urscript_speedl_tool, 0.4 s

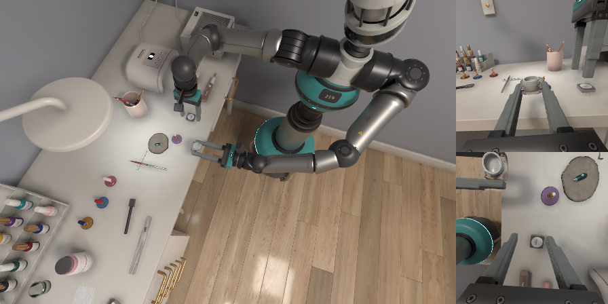R -104 720 422, -2 100 -8, -95 0 30, 52. L -75 732 297, -97 1 25, 25 0 97, 33. Camera 785, 5 93 36, 100 -5 0

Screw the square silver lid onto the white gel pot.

speedl(in_tool([-0.049, 0.028, 0.039, 0.01, -0.11, 0.01]), a=5) # right
rq_move(88) # right
speedl(in_tool([0.000, 0.000, 0.000, 0.00, 0.00, 0.00]), a=5) # left
rq_move(254) # left
